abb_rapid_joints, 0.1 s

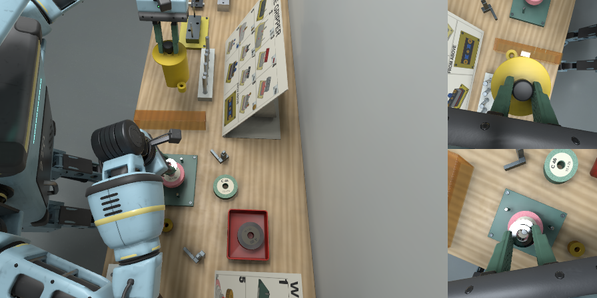R joints 108 39 -75 133 -102 96 70, 398 -113 129, 28 11 -95, 38 -92 0, 29. L joints 115 43 -61 104 111 -101 147, 450 158 254, -7 -34 -94, -98 20 0, 27. Torso joints 430. Camera 480 -383 777, 10 40 -91, 98 -18 3
T_ROB_R: MoveAbsJ [108.1,38.7,-74.7,133.4,-102.1,96.1,69.7], vmax, fine, tool0;
T_ROB_R: g_MoveTo 28.8;
T_ROB_L: MoveAbsJ [114.6,42.6,-61.2,104.5,110.7,-101.5,146.9], vmax, fine, tool0;
T_ROB_L: g_MoveTo 26.7;
Set_torso [430.2];

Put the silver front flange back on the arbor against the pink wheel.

T_ROB_R: MoveAbsJ [107.8,38.9,-74.8,133.7,-102.5,95.9,69.7], vmax, fine, tool0;
T_ROB_R: g_MoveTo 0.0;
T_ROB_L: MoveAbsJ [114.6,42.6,-61.1,104.5,110.8,-101.5,147.0], vmax, fine, tool0;
T_ROB_L: g_MoveTo 0.0;
